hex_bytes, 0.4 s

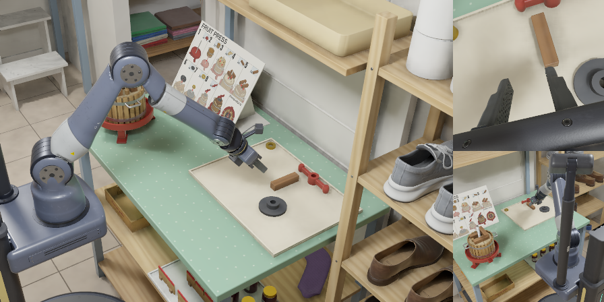R 123 1143 1496, 53 78 33, 54 -1 -84, 43. Base. Camera 2093, 1 59 81, 100 -2 0

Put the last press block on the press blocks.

8489AC9108008008009AA800800800
